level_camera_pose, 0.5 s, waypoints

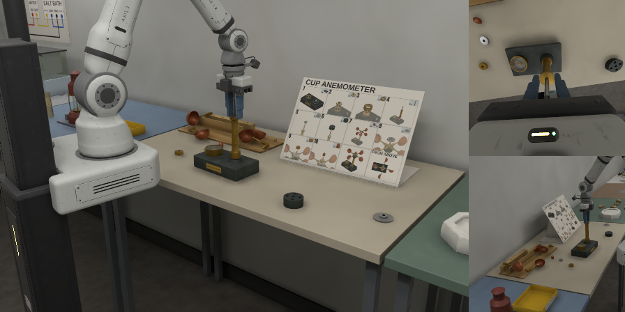R -7 393 1463, 0 100 0, 71 0 -71, 31. Base. Camera 594, -1 34 94, 100 2 0
R498598616500600500571500429031 B500500500

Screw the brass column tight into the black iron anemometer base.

R498598616500600499569499428042
